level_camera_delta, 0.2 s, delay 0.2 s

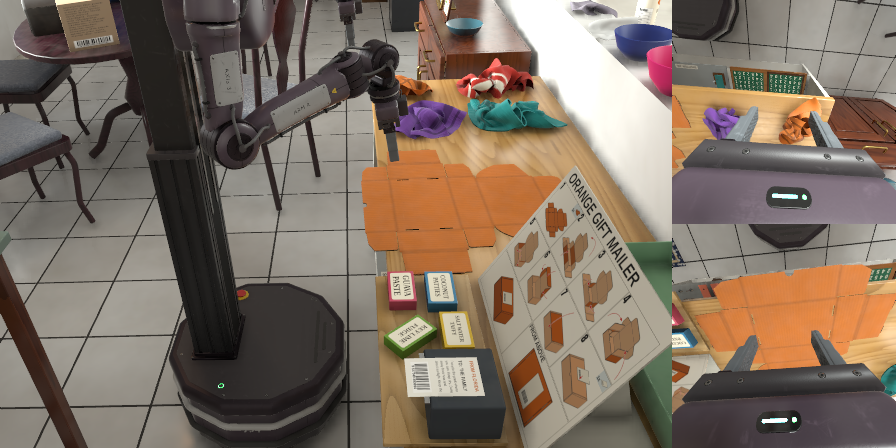R 101 649 1235, 15 99 0, 1 0 100, 77. L 22 610 1877, 10 99 0, 2 0 100, 73. Base. Camera 1560, -2 57 82, 100 4 0

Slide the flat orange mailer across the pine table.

R567544429499500484438 L557535407499499490438 B500500500
